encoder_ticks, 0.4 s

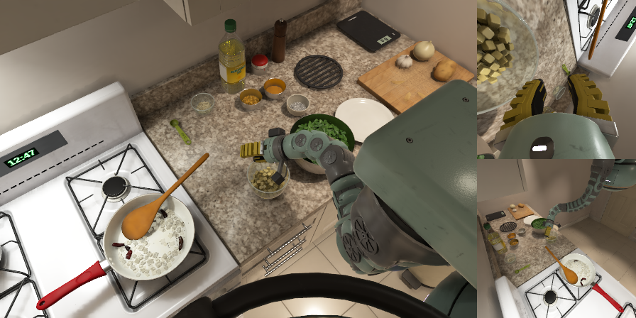R joints 16 5 15 20 76 -23 0, 658 -73 123, 64 47 -61, 21 66 72, 36. Torso joints 839. Camera 225 259 935, 46 -30 -84, -58 -81 -2
2234,2103,2223,2272,2912,1788,2051,36,839

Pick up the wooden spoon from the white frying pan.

2172,2064,2135,2275,2944,1873,2002,35,838
